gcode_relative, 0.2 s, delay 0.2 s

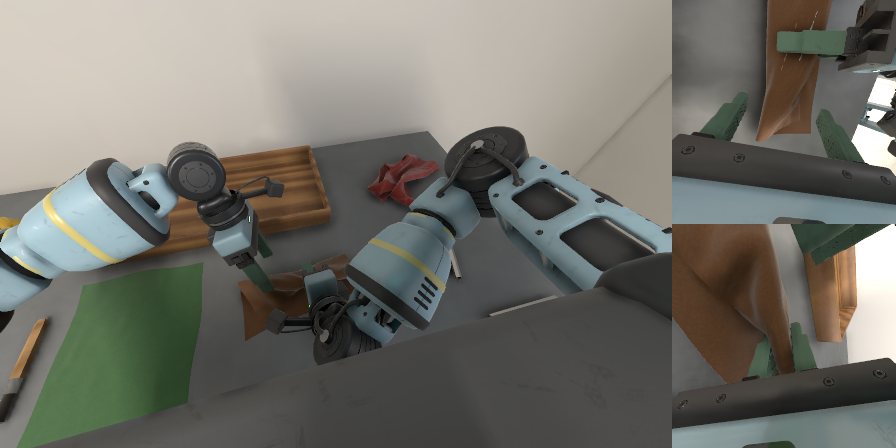R 410 -24 27, 85 15 -51, 51 -1 86, 18. L 418 52 76, -29 -24 -93, -96 1 29, 82. Base. Head -14 52. Camera 161 -19 499, 60 -15 -78, -25 -97 0

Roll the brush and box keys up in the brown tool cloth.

T1 G91 G1 X0.0 Y0.0 Z0.0 A0.0 B0.0 C0.0 S16.6
T2 G91 G1 X-2.3 Y-2.0 Z-3.7
